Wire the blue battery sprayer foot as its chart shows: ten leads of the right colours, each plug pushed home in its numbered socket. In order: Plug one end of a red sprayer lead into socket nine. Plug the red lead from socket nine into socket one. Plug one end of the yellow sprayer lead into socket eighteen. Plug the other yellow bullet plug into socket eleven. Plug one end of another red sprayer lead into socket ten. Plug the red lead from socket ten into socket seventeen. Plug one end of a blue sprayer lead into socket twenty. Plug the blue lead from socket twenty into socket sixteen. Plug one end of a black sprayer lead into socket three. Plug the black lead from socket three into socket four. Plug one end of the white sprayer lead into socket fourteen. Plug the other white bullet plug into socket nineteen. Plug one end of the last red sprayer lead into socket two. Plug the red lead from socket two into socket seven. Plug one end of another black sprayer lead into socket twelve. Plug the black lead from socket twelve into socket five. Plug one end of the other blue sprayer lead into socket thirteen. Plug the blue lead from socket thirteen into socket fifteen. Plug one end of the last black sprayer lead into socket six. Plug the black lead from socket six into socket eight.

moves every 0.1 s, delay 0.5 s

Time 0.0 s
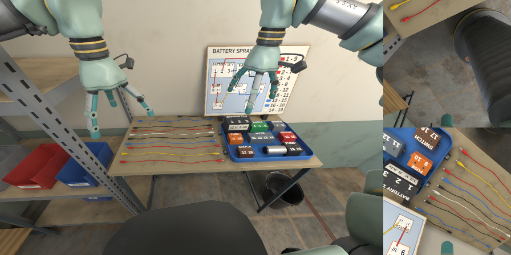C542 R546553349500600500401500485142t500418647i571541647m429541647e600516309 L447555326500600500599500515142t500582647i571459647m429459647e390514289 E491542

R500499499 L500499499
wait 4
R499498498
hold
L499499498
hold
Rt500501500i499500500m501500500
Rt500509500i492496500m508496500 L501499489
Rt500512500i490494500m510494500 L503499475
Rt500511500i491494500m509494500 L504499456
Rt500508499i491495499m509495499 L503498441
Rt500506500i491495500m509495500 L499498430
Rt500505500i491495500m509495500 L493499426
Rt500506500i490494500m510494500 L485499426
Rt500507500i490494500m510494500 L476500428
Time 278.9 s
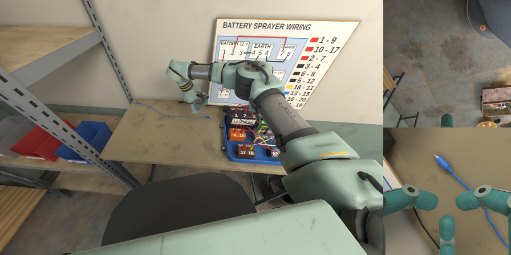C551 R510615382545589511414546478022t500480632i516509633m484509632e542550337 L395552264500600500598500518142t500582647i571459647m429459647e356530220 E490550

hold
R510509498
R517519496500499500500
R522526496
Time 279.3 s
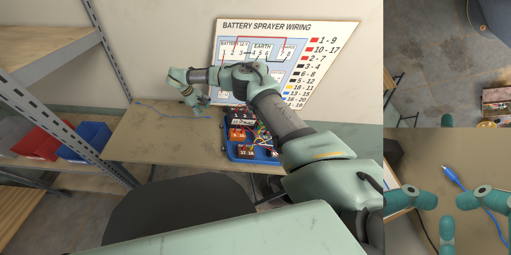C551 R513619382552585512417553481022t500480632i516509633m484509632e540551337 L395553264500600500598500518142t500582647i571459647m429459647e356531220 E490550

R520525496500498500500
R514520497
R508516497
R505513498e498507500
R503512499e494504500
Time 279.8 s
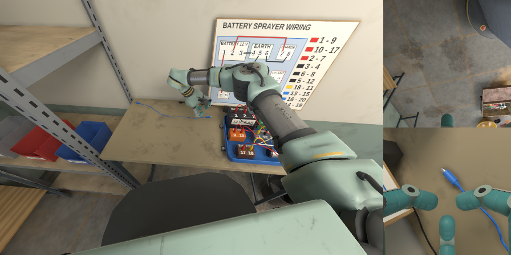C551 R514620382552585512417553481022t500480632i516509633m484509632e542553337 L395553264500600500598500518142t500582647i571459647m429459647e356531220 E490550

R502509500
hold
hold
R502500499t500505500i496498500m503498501
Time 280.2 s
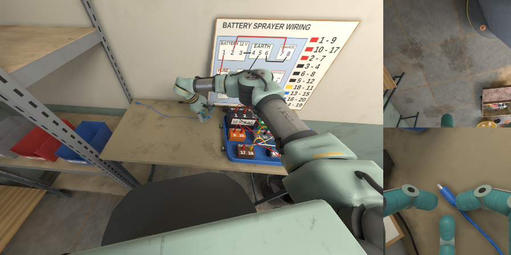C551 R519629381551585513418553479022t500480632i516509633m484509632e546557337 L395553264500600500598500518142t500582647i571459647m429459647e355531220 E490550

Rm504498501
Rt500505500i495498500
Rt500504500i495498500m505498500
Rt500504500i495498500m505498500
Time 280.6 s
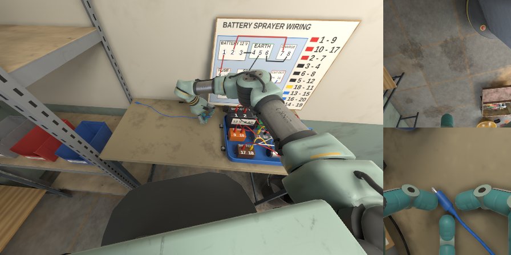C551 R520632381551585513418553479022t500480632i516509633m484509632e546558337 L395552264500600500598500518142t500582647i571459647m429459647e356530220 E490550

Rt500504500i496498500m505498500
Rt500499500i495497500m501500500
Rt500501499i497498497m503498497
Rt500502498i495497495m506497495
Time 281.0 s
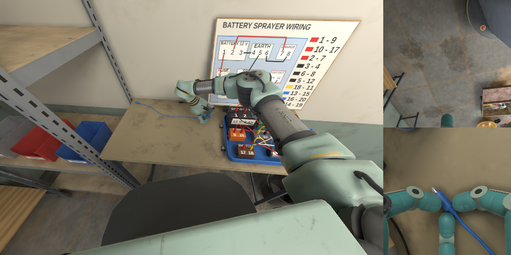C551 R520632381551585513418553479014t500485632i513507633m487507633e546558337 L395552264500600500598500518142t500582647i571459647m429459647e356530220 E490550

Ri496499495m505498496
Rt500501499i497499497m504499497
hold
Rt500500501
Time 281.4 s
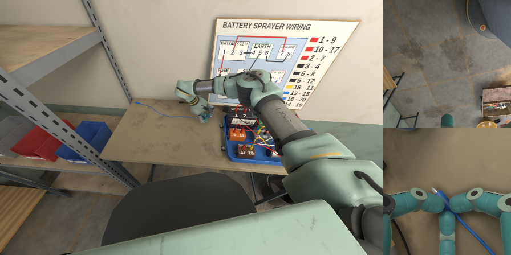C551 R520632381551585513418553479008t500488633i510506634m489506634e546558338 L395552264500600500598500518142t500582647i571459647m429459647e356530220 E490550

hold
hold
R501494499t500501500i496498497m504498497
R501489499i495498497m505498497
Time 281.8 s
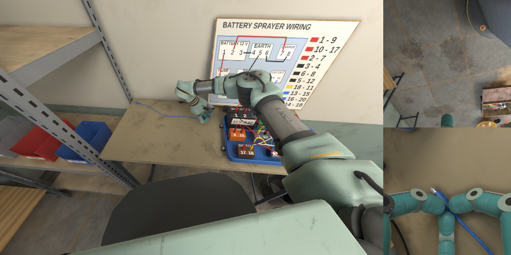C551 R520632381551585513418553479007t500489631i510505632m490505633e546558337 L395552264500600500598500518142t500582647i571459647m429459647e356530220 E490550

R501482499
R501476499t500502499i496498498
R501472499m504498498
R501472499
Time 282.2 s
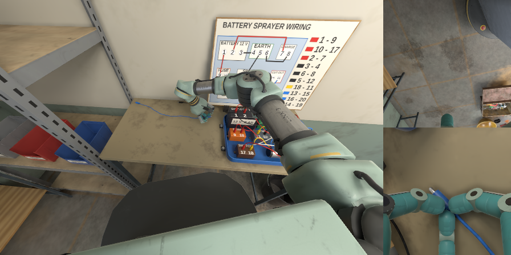C551 R520632381551585513418553479006t500488631i509505632m490505632e546558338 L395552264500600500598500518142t500582647i571459647m429459647e356530220 E490550

R501479499
Ri495498497m505498497
hold
R502498499
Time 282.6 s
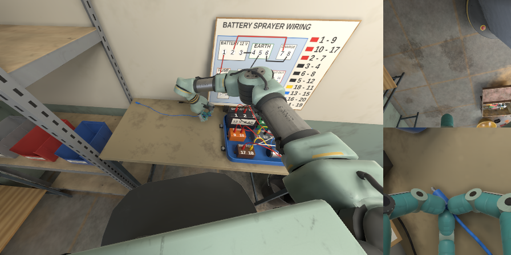C551 R520628381551585513418553479005t500489631i509505632m491505632e546555338 L395552264500600500598500518142t500582647i571459647m429459647e356530220 E490550

hold
hold
R501483499499500504500
R502466499497499509500
